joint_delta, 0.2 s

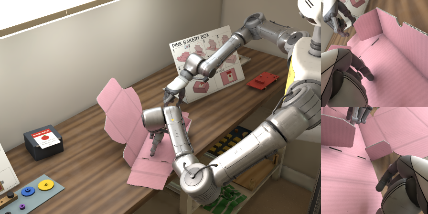R joints 51 73 -78 115 62 -20 6, 602 -258 31, 14 8 -99, 55 82 14, 30, tips 14 19 122, 16 83 123, 7 47 81, -11 44 71. L joints 43 35 -49 106 66 -65 -29, 594 37 17, 14 0 -99, -1 100 -1, 53, tips 11 -3 134, 16 -98 135, 7 -47 80, -10 -44 71. Torso joints 769. Base. Camera 222 1409 1063, 22 -83 -52, -96 -26 2

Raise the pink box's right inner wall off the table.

R504501488491516512472500t500500500i500500500m500499499r500500500 L499496490488496497495485t500497500i503506501m500500500r500500500 T499 B500500500
